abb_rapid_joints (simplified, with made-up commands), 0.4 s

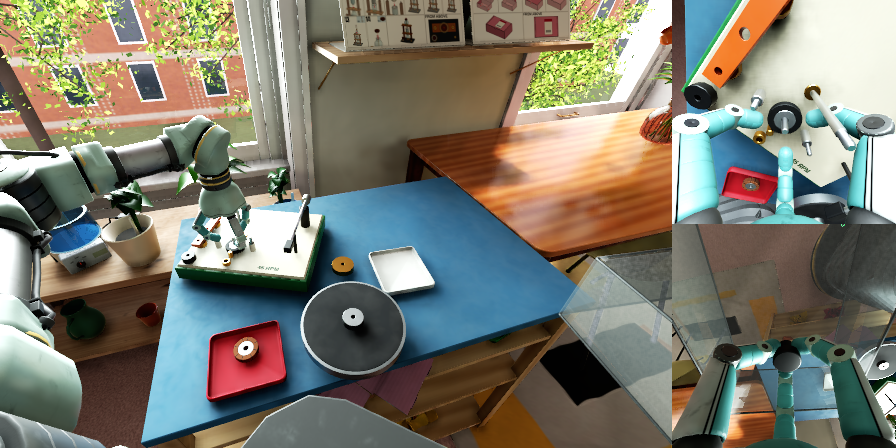R joints 126 59 -94 107 -119 142 86, 398 -333 302, 0 0 -100, 0 100 0, 15, tips 0 -13 144, 14 10 144, -13 10 145. L joints 98 67 -100 89 -120 105 -10, 484 469 76, 0 0 -100, 100 4 0, 50, tips 0 34 134, 29 -16 133, -28 -14 133. Torso joints 250. Base. Head 24 38. Camera 105 35 533, 72 32 -62, 41 -91 0
T_ROB_R: MoveAbsJ [126.3,59.5,-94.3,107.0,-119.4,142.0,86.1], v10, fine, tool0;
T_ROB_R: g_MoveTo 14.8;
T_ROB_R: Set_thumb [0.0,-12.6,143.9];
T_ROB_R: Set_index [13.9,10.0,144.3];
T_ROB_R: Set_middle [-13.2,9.8,144.5];
T_ROB_L: MoveAbsJ [97.6,67.0,-99.8,88.7,-120.5,105.2,-9.6], v10, fine, tool0;
T_ROB_L: g_MoveTo 50.2;
T_ROB_L: Set_thumb [0.0,34.4,134.5];
T_ROB_L: Set_index [28.9,-16.4,132.9];
T_ROB_L: Set_middle [-28.4,-14.1,133.0];
Set_torso [249.5];
Set_base [0.0,0.0,0.0];
Set_head [24.0,38.0];

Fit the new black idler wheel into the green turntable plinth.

T_ROB_R: MoveAbsJ [126.5,59.3,-94.4,106.8,-119.4,142.2,85.9], v10, fine, tool0;
T_ROB_R: g_MoveTo 41.1;
T_ROB_R: Set_thumb [3.0,15.4,123.9];
T_ROB_R: Set_index [-32.1,-14.6,81.8];
T_ROB_R: Set_middle [32.4,-13.5,91.0];
T_ROB_L: MoveAbsJ [110.1,66.5,-100.0,88.4,-124.5,121.8,-5.4], v300, fine, tool0;
T_ROB_L: g_MoveTo 11.8;
T_ROB_L: Set_thumb [0.0,15.4,126.3];
T_ROB_L: Set_index [7.4,-4.2,122.6];
T_ROB_L: Set_middle [-7.5,-4.0,122.7];
